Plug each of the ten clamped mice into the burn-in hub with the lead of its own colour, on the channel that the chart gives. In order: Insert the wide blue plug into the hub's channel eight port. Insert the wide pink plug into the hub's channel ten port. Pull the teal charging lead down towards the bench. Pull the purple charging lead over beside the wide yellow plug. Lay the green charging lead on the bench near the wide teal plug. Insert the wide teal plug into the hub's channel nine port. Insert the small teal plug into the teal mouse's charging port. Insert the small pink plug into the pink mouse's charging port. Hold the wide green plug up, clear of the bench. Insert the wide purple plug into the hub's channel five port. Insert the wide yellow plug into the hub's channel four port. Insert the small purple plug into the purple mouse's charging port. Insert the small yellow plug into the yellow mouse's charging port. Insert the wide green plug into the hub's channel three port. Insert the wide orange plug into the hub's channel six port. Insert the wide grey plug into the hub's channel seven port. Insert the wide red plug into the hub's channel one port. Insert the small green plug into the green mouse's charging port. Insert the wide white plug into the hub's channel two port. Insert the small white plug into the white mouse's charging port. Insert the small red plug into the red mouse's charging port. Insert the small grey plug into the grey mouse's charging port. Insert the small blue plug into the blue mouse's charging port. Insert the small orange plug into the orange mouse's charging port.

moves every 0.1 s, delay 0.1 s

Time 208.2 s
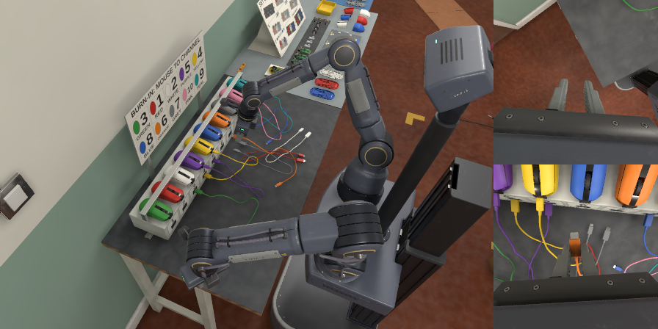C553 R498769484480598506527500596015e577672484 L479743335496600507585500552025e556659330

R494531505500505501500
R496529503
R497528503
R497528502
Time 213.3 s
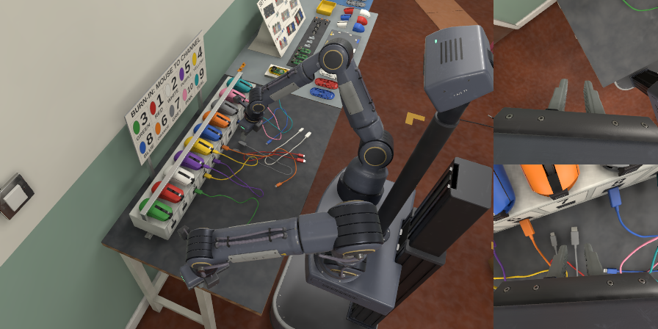C553 R506785501482598513559500580026e574675487 L479743335496600507585500552025e556659330

hold
hold
hold
R500508500497501496500
R499517500493502492500
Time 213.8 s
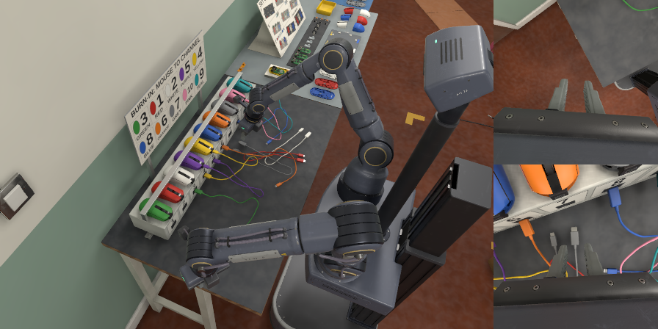C553 R506785501482598513559500580026e574675486 L479743335496600507585500552025e556659330

R499524500494502492500
R499524501497501496500
R499523500
R499519501
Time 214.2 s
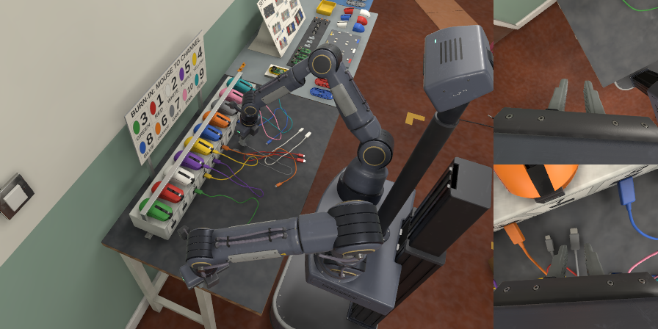C553 R505795502492599507561500579026e568682490 L479743335496600507585500552025e556659330

R500511501
hold
hold
R501499500500500500474
hold
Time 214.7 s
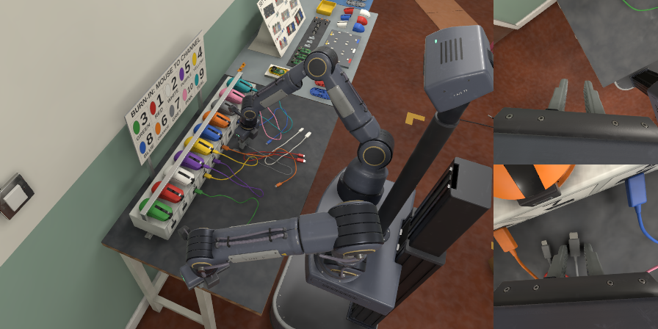C553 R505799502492599507561500579026e565685491 L479743335496600507585500552025e556659330

hold
hold
hold
hold
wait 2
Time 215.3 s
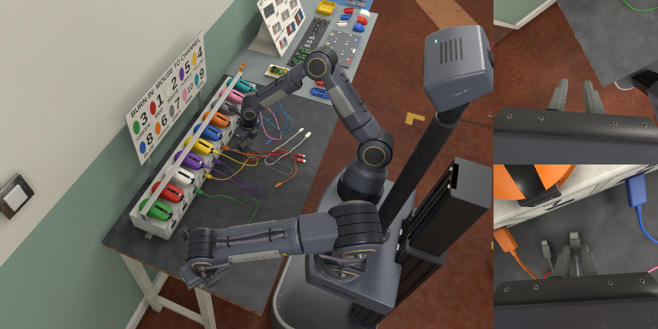C553 R505799502492599507561500579015e565686491 L479743335496600507585500552025e556659330

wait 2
R503490498
R504479497
R505465496
R504460498500498500500
R498466504503489504500
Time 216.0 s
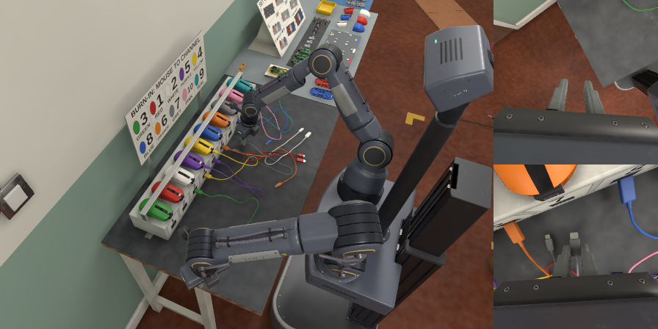C553 R506792501491599507561500579015e569681489 L479743335496600507585500552025e556659330

R491482511505481508500
R487503513505482508500
R487520510503488506500
R489524506
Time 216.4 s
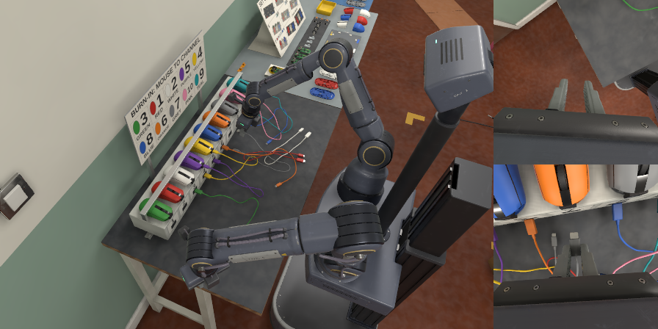C553 R503784504482598509545500590015e574678490 L480743335496600507585500552025e556659330

R493519504501498502500
R496510502
hold
hold
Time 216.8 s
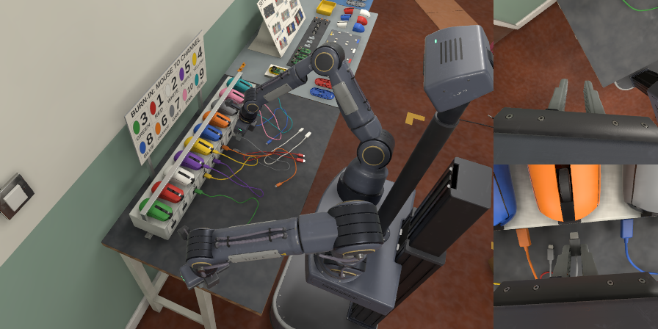C553 R499792506479597509540500592015e570683492 L479743335496600507585500552025e556659330

hold
R498499501
R495498503499500500500
R495499503
R496499503
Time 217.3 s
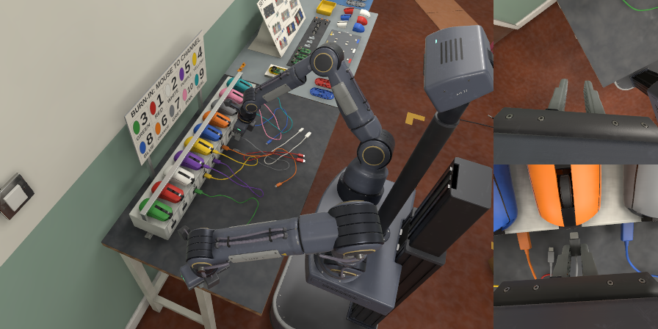C553 R498792506478597509540500592015e569683493 L479743335496600507585500552025e556659330

R496500502
R496499502
R495499503
R494499503e498506504
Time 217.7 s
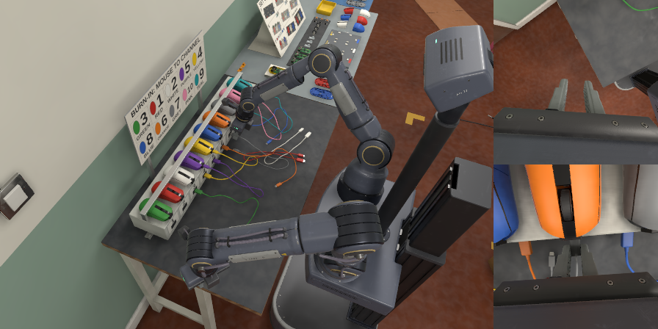C553 R496792507479597508540501592015e568685493 L480743335496600507585500552025e556659330

R493499504
R493499504
R492499504
R492499504
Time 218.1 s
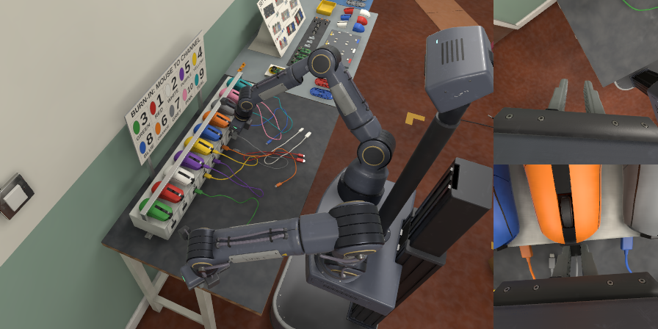C553 R495792508480598508540501592015e568686495 L480743335496600507585500552025e556659330

hold
R495499503
R499499501
R502499500
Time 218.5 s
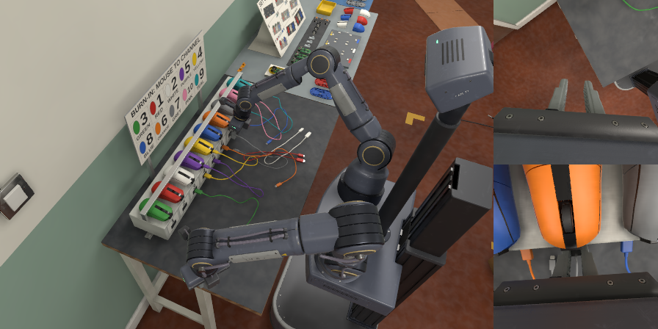C553 R494792508480598508540501592015e567687495 L480743335496600507585500552025e556659330

R503499499
hold
hold
R502499499500500500511
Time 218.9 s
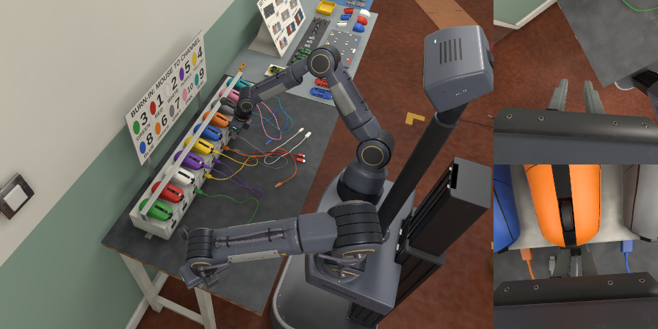C553 R494792508478597509540501592015e568686494 L479743335496600507585500552025e556659330

hold
hold
hold
hold
R501499500
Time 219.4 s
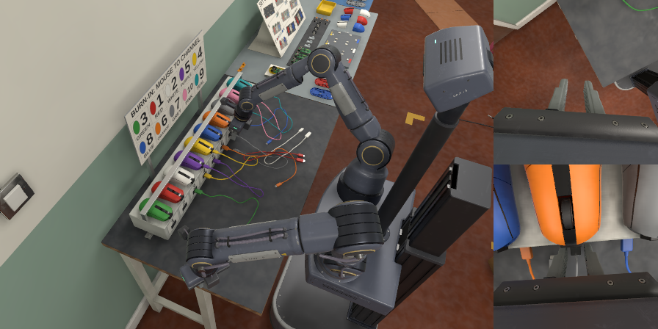C553 R495792508478597509540501592026e568686494 L480743335496600507585500552025e556659330

R502498500
R504489499
R507478497
R511463495
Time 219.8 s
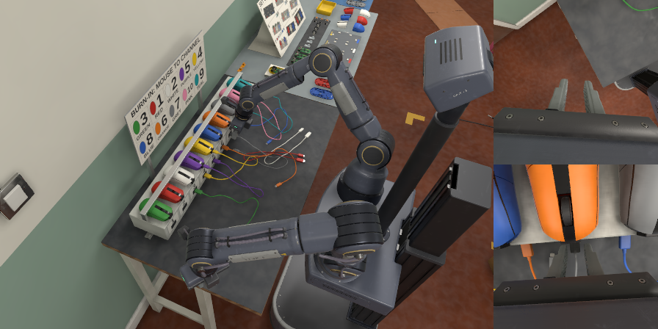C553 R496789508478597509540501592026e569685494 L479743335496600507585500552025e556659330

R517455495
R525452498500501499500
R534455503499502498500
R543463510499503497500
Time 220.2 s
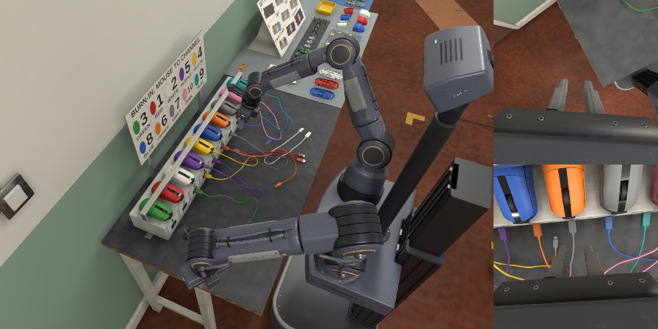C553 R504772506479597509541500591026e580675491 L480743335496600507585500552025e556659330

R550471516498504497500
R554476518498504496500
R553478518498504496500
R553478519499504496500
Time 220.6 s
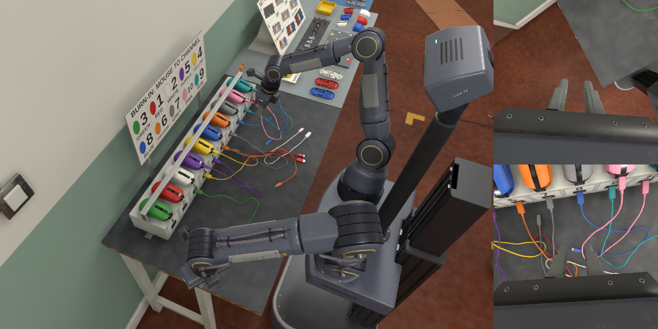C553 R523760513484598508545500589026e598666488 L480743335496600507585500552025e556659330

R553478520498504496500
R555478519498505496500
R554478519498505497500
R550479517498504497500
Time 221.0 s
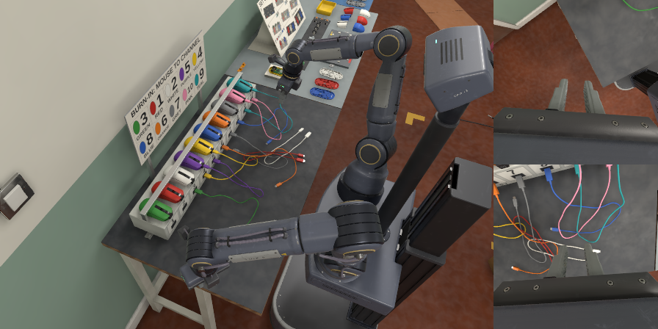C553 R545751521489599506551500586026e613661483 L480743335496600507585500552025e556659330

R545481516498503497500
R535485512499502497500
R523490508500502498500
R512495504
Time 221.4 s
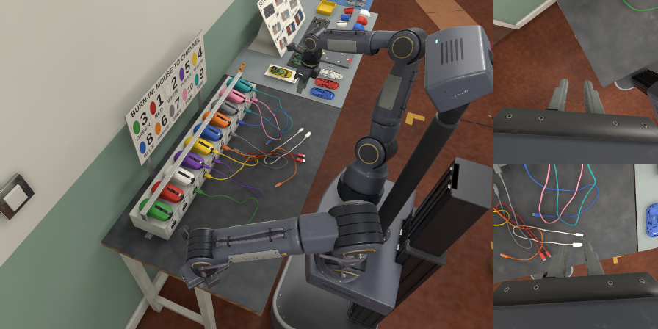C553 R561744527492600505554500584026e622659477 L480743335496600507585500552025e556659330

R505498502
hold
hold
B500499500
B500492500
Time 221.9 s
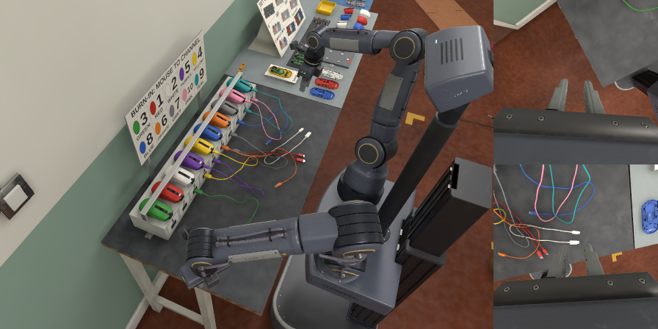C553 R563743528493600505555500584026e623659476 L479743335496600507585500552025e556659330

B500478500
B501462500
R504501504499500500500 B501450499
R502501502 B500443499
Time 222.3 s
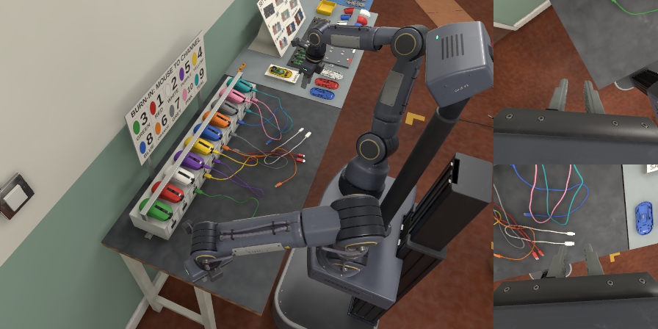C553 R566743535493600506555499584026e626659484 L482744342496600508585499552025e559659337

B500441499
B500445499
B500455499
B500468500
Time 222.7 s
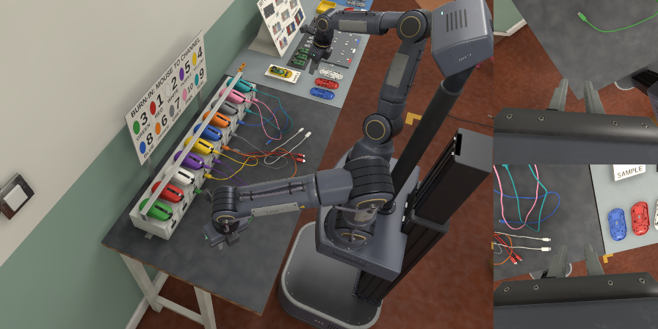C553 R576743557493600505555500583026e636659505 L492743365496600507585500552025e568659359

B500483500
hold
hold
hold
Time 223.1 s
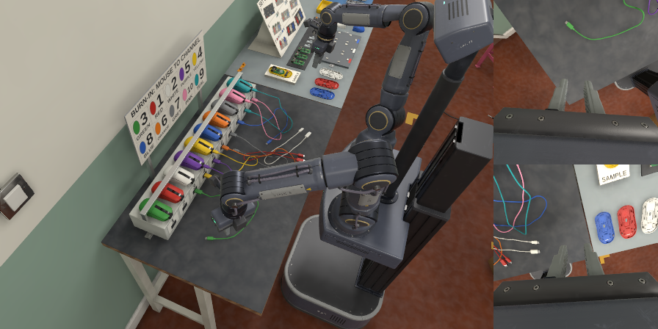C553 R579743565493600505555500583026e639659513 L495743373496600507585500552025e571659367

hold
L507502510500506500500
L513507519501513501500
R501499499 L520511532501521501500
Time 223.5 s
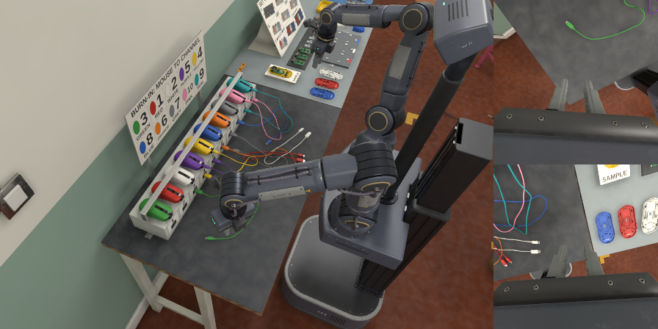C553 R579743565493600505555500583026e639659513 L496744374496600507587499550025e572659366

L526514541501526501500
L529516548502531500500
L531517550502533500500
L531517550502532500500
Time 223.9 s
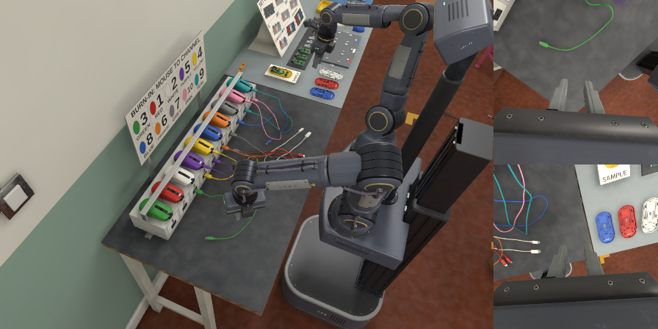C553 R579743565493600505555500583026e639659513 L505749390498599510599500517025e575658366

L532517551502533500500
L532518552503533499500
L531517551503533499500
L531518551502533499500
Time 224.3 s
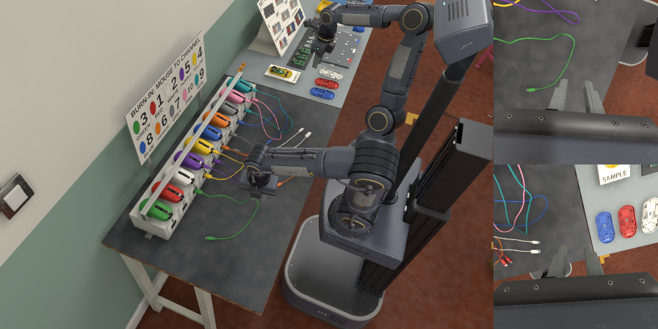C553 R579743565493600505555500583026e639659513 L517757411504599512596500471025e572658368

L532518551502533499500
L531517550502532499500
L531516549502532498500
L530517550502532498500
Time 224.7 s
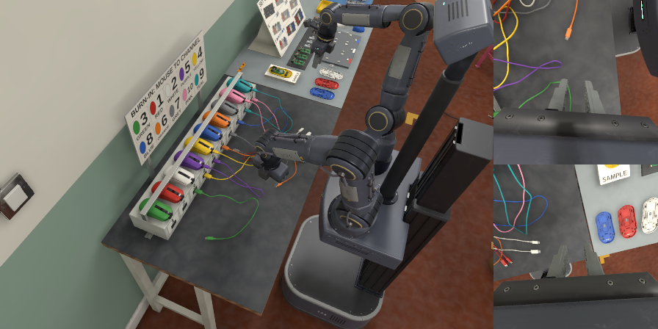C553 R579743565493600505555500583026e639659513 L529764432511599511572499431025e562659376

L530517551502532498500
L531518552502533498500
L532518552501533498500
L530517549501532498500
